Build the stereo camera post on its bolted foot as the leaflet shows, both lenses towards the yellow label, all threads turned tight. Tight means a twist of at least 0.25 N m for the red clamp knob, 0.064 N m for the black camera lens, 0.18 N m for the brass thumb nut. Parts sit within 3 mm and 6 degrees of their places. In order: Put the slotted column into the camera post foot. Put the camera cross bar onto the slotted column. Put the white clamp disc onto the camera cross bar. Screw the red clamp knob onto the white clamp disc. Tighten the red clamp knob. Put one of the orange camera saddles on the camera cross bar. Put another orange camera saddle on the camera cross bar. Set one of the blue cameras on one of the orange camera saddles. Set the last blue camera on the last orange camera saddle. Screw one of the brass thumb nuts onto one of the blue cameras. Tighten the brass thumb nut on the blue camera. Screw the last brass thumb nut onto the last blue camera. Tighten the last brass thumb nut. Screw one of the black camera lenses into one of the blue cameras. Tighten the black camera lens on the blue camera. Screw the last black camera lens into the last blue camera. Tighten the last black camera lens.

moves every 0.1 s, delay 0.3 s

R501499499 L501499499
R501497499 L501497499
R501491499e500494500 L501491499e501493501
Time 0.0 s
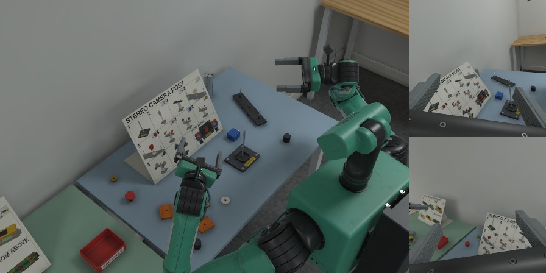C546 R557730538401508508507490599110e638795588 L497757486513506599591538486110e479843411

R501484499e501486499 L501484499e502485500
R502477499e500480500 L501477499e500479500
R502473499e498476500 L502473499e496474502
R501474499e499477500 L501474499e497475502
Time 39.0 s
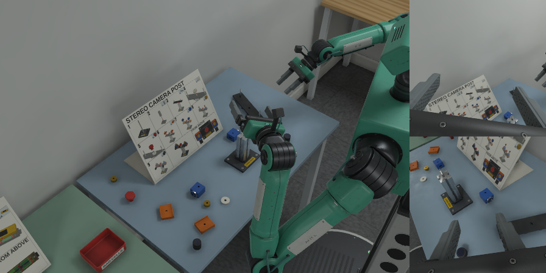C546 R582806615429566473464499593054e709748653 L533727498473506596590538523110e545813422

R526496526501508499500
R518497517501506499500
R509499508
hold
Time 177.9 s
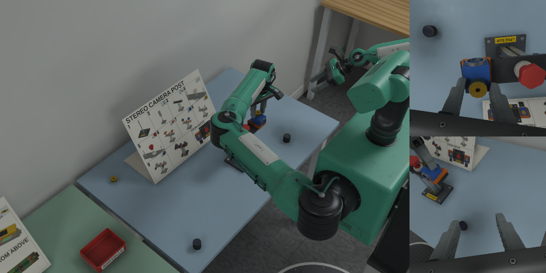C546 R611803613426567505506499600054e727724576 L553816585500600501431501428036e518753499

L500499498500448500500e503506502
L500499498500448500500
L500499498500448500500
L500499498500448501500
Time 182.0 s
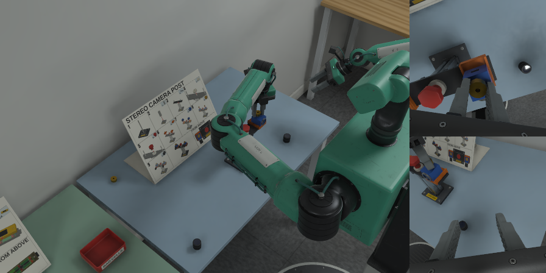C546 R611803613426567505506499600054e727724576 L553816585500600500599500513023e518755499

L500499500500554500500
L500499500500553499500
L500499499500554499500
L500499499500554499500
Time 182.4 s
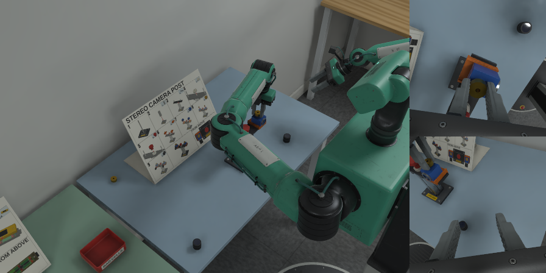C546 R610803613426567505506499600054e727724576 L553816585500600500579500438023e518754499

L500499499500554499500
L500499499500553500500
L500499499500553500500
L500499499500553500500
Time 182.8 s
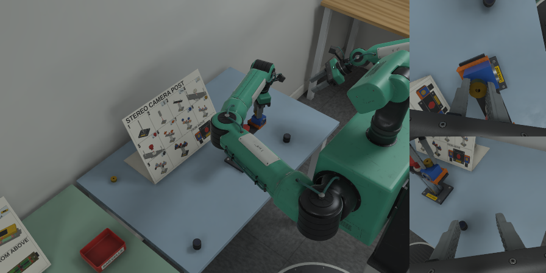C546 R611803613426567505506499600054e727724576 L553816585500600500509500400023e518754499

L500499499500552500500
L500499499500553500500
L500500499500553500500
L500499499500553500500
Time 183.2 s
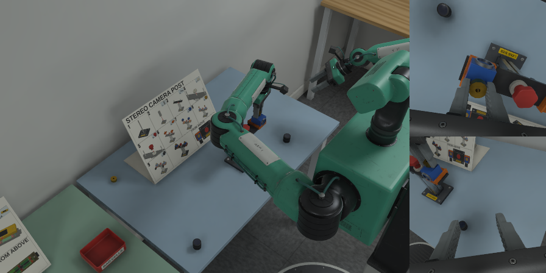C546 R611803613426567505506499600054e727724576 L553816585500600501434500425023e518753499

L500499499500548500500
L500499499500530500500
L500499499500511500500
hold
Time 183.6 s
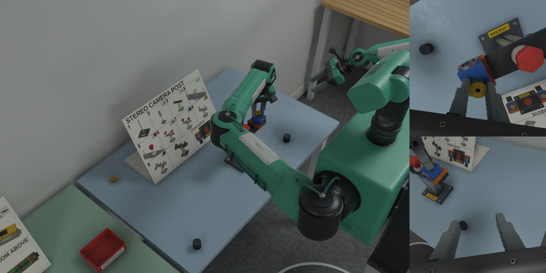C546 R611803613426567505506499600054e727724576 L553816585500600501400500495023e518752499

hold
L500499499500499500513
hold
L500499498
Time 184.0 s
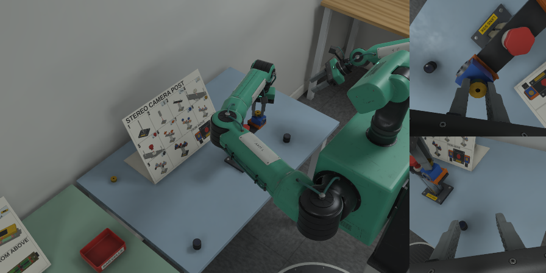C546 R611803613426567505506499600054e727724576 L553816585500600501401500513023e518752499

hold
L500499498500496500500
L500499498500478500500
L500499498500458500500
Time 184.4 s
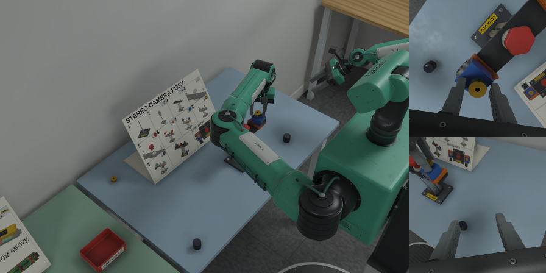C546 R611803613426567505506499600054e727724576 L553816586500600501401500513036e518752499

L500499498500450500500e502506500
L500499499500448500500
L500499499500448500500
L501499498500448500500
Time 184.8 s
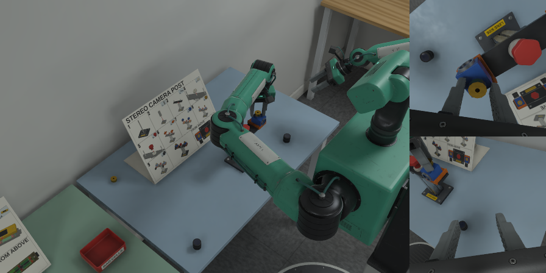C546 R611803613426567505506499600054e727724576 L553816585500600501405500470036e518753499

L501499498501449500500
L500499498501448500500
L500499498500448500500
L500499498500448500500
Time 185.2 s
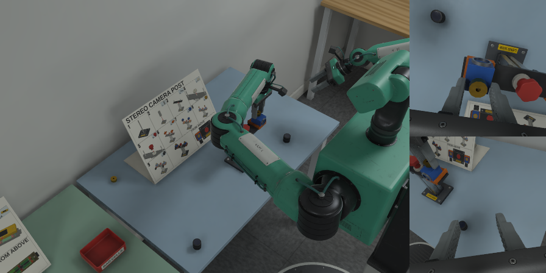C546 R611803613426567505506499600054e727723576 L553816585500600500454500411036e518754499

L501499499500448500500
L500499499500448500500
L500499498501449500500
L500499498501448501500
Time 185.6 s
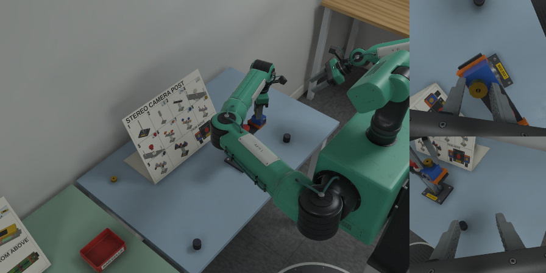C546 R611803613426567505506499600054e727723576 L553816585500600500532500405036e518754499

L500499498500448501500
L500499499500449500500
L500498499500448500500
L500498498500448500500e503505502
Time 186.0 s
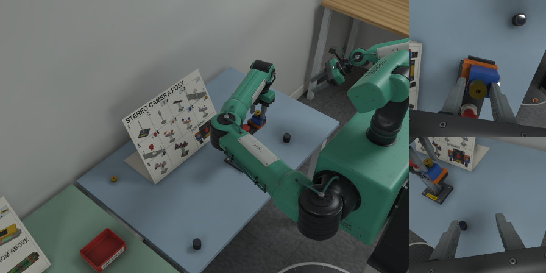C546 R610803613426567505506499600054e727723576 L553816585500600501590500456036e518755499

L501499498501448500500
L500499498501447500500
L500499499500448500500
L500499499500449500500
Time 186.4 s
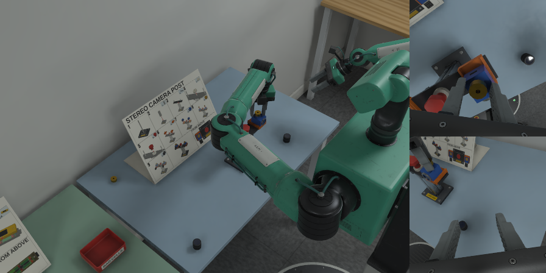C546 R611803613426567505506499600054e727724576 L553816585500600500594500533036e518756498

L500499498500448500500
L500499498500448500500
L500499498500448500500
L500499498500451500500
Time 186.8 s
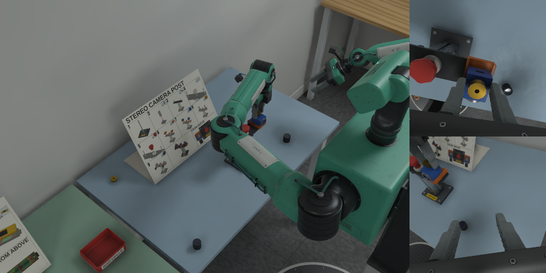C546 R611803613426567505506499600054e727724576 L553816586500600501542499591036e518757498

L500499498500466500500
L500499499500484500500
L500499499500494500500
hold
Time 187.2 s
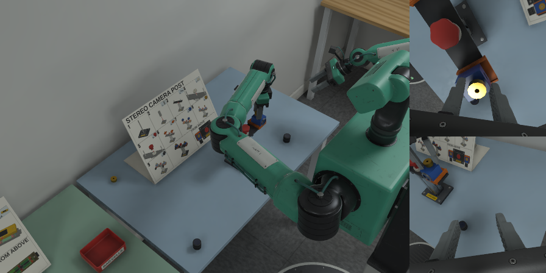C546 R611803613426567505506499600054e727724576 L553816585500600501470499595036e518758498

hold
L501498498500500500475e504503503
Le504503503
hold
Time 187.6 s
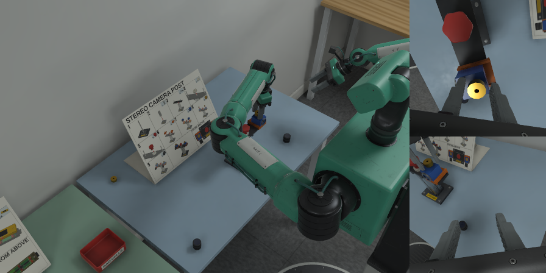C546 R611803613426567505506499600054e727724576 L553816585500600501461500592036e518758498

hold
hold
hold
L499499499501504500500
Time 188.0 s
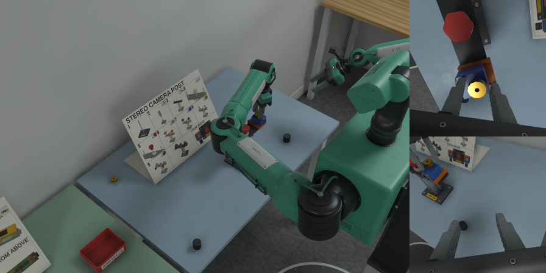C546 R611803613426567505506499600054e727724576 L553816585500600500461500592025e518759498

L499499499501522500500
L499500499500542500500
L499500499500551500500
L499500499500553500500
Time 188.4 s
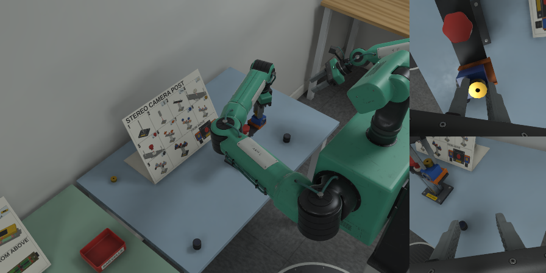C546 R611803613426567505506499600054e727724576 L553816585501600500475500597025e518759498

L499500499501554500500
L499500499501553500500
L499500499500553500500
L500500499500553500500
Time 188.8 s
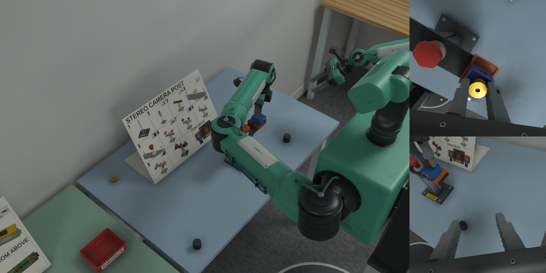C546 R611803613426567505506499600054e727724576 L553816585500600500551500586025e518757498

L500500500501554500500
L500500500501554500500
L500500500501552500500
L500500499500553500500
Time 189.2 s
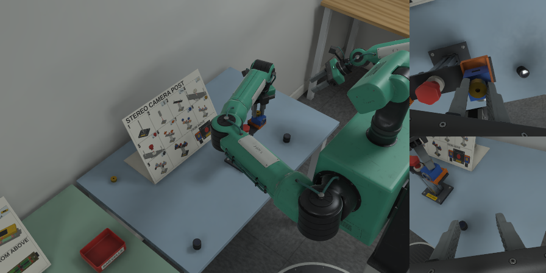C546 R611803613426567505506499600054e727724576 L553816585500600500598500522025e518756499

L500500499500553500500
L500500499500554500500
L500500499500553499500
L500500499500553499500
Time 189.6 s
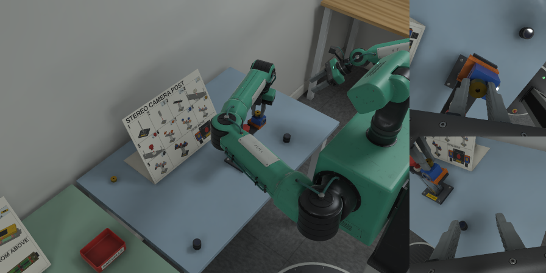C546 R611803613426567505506499600054e727724576 L553816585500600500584500446025e518755499

L500500499500554500500
L500500499500553500500
L500500499500553500500
L500500499500552500500
